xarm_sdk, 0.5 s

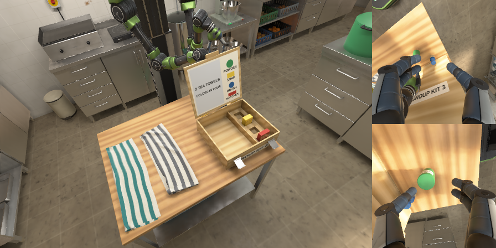R 569 57 142, 0 -1 -100, -99 17 0, 70, tips 0 -44 146, 12 43 147, -12 43 147. L 479 212 315, 32 0 -95, 56 81 19, 50, tips 0 34 146, 12 -33 147, -12 -33 146. Base. Camera 1405 -434 952, -60 23 -76, 46 88 -11
right.set_servo_cartesian([569.0, 57.0, 142.4, 179.9, -0.5, -99.8])
right.set_gripper_position(471)
right.move_thumb(0.0, -44.2, 145.7)
right.move_index(11.5, 42.7, 147.0)
right.move_middle(-11.5, 42.8, 146.6)
left.set_servo_cartesian([478.7, 212.3, 315.2, 168.9, 15.0, 142.3])
left.set_gripper_position(340)
left.move_thumb(0.0, 34.2, 145.6)
left.move_index(11.5, -33.5, 147.1)
left.move_middle(-11.5, -33.2, 146.4)
base.move(0.0, 0.0, 0.0)

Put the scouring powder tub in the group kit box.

right.set_servo_cartesian([572.2, 57.6, 135.1, 180.0, -0.2, -99.8])
right.set_gripper_position(468)
right.move_thumb(0.0, -43.3, 145.7)
right.move_index(11.5, 43.0, 147.0)
right.move_middle(-11.5, 41.9, 146.6)
left.set_servo_cartesian([478.5, 211.8, 315.3, 168.9, 15.0, 142.3])
left.set_gripper_position(341)
left.move_thumb(0.0, 35.0, 145.4)
left.move_index(11.5, -33.2, 147.1)
left.move_middle(-11.5, -33.8, 146.9)
base.move(0.1, 0.1, 0.0)
